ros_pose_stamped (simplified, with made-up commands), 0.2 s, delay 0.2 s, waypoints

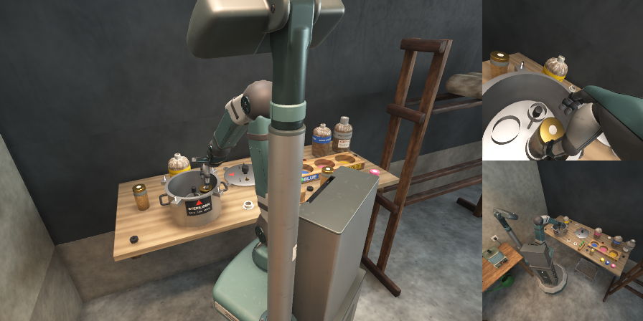R 509 -146 163, 13 17 -98, 80 -60 0, 66, tips 15 6 125, 24 87 126, 6 87 125. Base. Camera -246 491 762, 58 -67 -46, -77 -64 -4
pose: {position: {x: 0.5089, y: -0.1464, z: 0.1635}, orientation: {x: -0.888, y: -0.448, z: -0.094, w: 0.046}}
gripper: {position: 0.0656}
thumb: {thumb_x: 0.0152, thumb_y: 0.0064, thumb_z: 0.1245}
index: {index_x: 0.0240, index_y: 0.0871, index_z: 0.1256}
middle: {middle_x: 0.0062, middle_y: 0.0870, middle_z: 0.1254}
base: {forward: 0.0000, left: 0.0000, turn_left: 0.000}

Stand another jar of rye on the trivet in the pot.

pose: {position: {x: 0.5086, y: -0.1464, z: 0.2166}, orientation: {x: -0.888, y: -0.447, z: -0.093, w: 0.046}}
gripper: {position: 0.0655}
thumb: {thumb_x: 0.0153, thumb_y: 0.0065, thumb_z: 0.1246}
index: {index_x: 0.0235, index_y: 0.0879, index_z: 0.1256}
middle: {middle_x: 0.0061, middle_y: 0.0869, middle_z: 0.1254}
base: {forward: 0.0001, left: 0.0000, turn_left: 0.000}
